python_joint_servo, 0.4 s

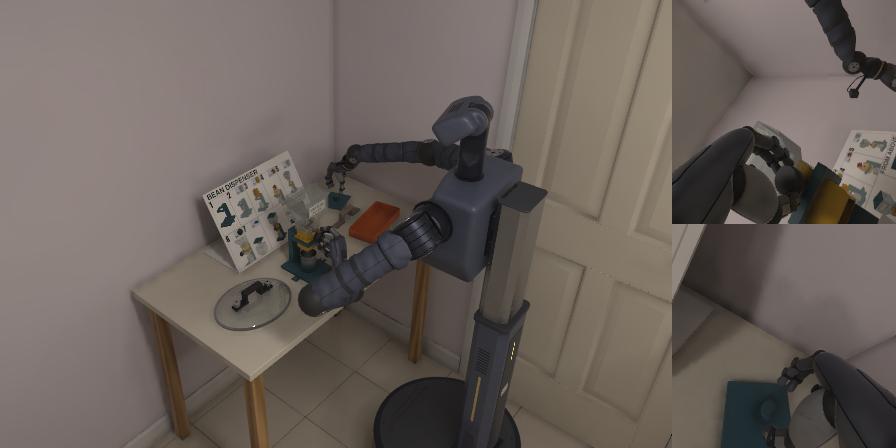R joints 72 24 -88 34 63 -41 37, 765 -314 70, -1 0 -100, 97 -23 -1, 49, tips 15 15 124, 23 79 126, 6 79 125, -10 40 66, -21 39 60. L joints 46 38 -105 99 -92 -82 97, 511 90 167, 100 -4 0, 2 50 -86, 26, tips 14 -26 124, 25 -67 125, 5 -67 125, -10 -43 56, -22 -42 51. Torso joints 730. Base. Camera -616 1427 1441, 51 -64 -57, -78 -62 0
right.servo_j([1.261, 0.418, -1.543, 0.602, 1.106, -0.723, 0.642])
right.gripper.move(0.049)
right.move_thumb(0.015, 0.015, 0.124)
right.move_index(0.023, 0.079, 0.126)
right.move_middle(0.006, 0.079, 0.125)
right.move_ring(-0.010, 0.040, 0.066)
right.move_little(-0.021, 0.039, 0.060)
left.servo_j([0.795, 0.668, -1.838, 1.729, -1.600, -1.440, 1.698])
left.gripper.move(0.026)
left.move_thumb(0.014, -0.026, 0.124)
left.move_index(0.025, -0.067, 0.125)
left.move_middle(0.005, -0.067, 0.125)
left.move_ring(-0.010, -0.043, 0.056)
left.move_little(-0.022, -0.042, 0.051)
torso.move(0.730)
base.move(0.000, 0.000, 0.000)

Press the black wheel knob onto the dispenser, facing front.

right.servo_j([1.237, 0.383, -1.531, 0.532, 1.119, -0.692, 0.605])
right.gripper.move(0.038)
right.move_thumb(0.015, 0.021, 0.124)
right.move_index(0.023, 0.073, 0.125)
right.move_middle(0.006, 0.074, 0.125)
left.servo_j([0.794, 0.668, -1.839, 1.729, -1.599, -1.439, 1.699])
left.gripper.move(0.012)
left.move_thumb(0.015, -0.035, 0.121)
left.move_index(0.024, -0.062, 0.124)
left.move_middle(0.005, -0.062, 0.123)
left.move_little(-0.021, -0.041, 0.051)
